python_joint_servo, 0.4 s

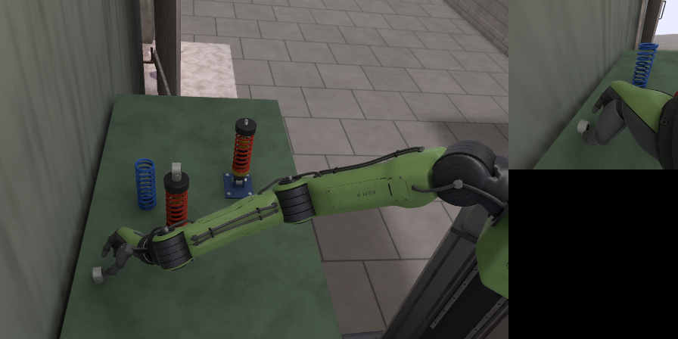R joints 13 52 59 -64 130, 443 -733 60, 51 -36 -78, -57 -82 0, 25, tips 15 19 124, 15 74 126, 6 43 74, -10 40 65. Torso joints 648. Base. Camera 783 -177 916, -65 -38 -66, -59 80 11
arm.servo_j([0.234, 0.901, 1.031, -1.112, 2.266])
arm.gripper.move(0.025)
arm.move_thumb(0.015, 0.019, 0.124)
arm.move_index(0.015, 0.074, 0.126)
arm.move_middle(0.006, 0.043, 0.074)
arm.move_ring(-0.010, 0.040, 0.065)
torso.move(0.648)
base.move(0.000, 0.000, 0.000)

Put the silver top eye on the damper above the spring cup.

arm.servo_j([0.290, 0.873, 0.863, -0.874, 2.140])
arm.gripper.move(0.019)
arm.move_thumb(0.015, 0.022, 0.124)
arm.move_index(0.015, 0.069, 0.126)
arm.move_middle(0.006, 0.044, 0.074)
arm.move_ring(-0.010, 0.040, 0.066)
